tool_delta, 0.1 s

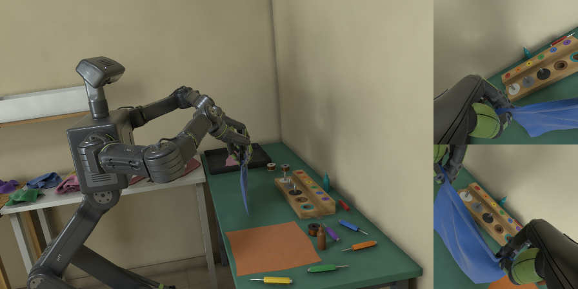R 31 439 1219, 3 100 4, 94 -4 34, 0, tips 13 45 122, 22 52 126, 4 58 124, -12 49 122, -27 51 109. L 38 441 1404, 6 100 -5, -97 5 -24, 0, tips 14 -47 121, 22 -57 127, 5 -61 123, -13 -54 122, -28 -56 109. Base. Camera 663, -4 29 96, 99 12 0

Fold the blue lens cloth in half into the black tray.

R540508483499500511500t507532481i496473486m500492497r500500500l500500500 L468474481501502508500t506470481i497528487m499506498r500500500 B500500500
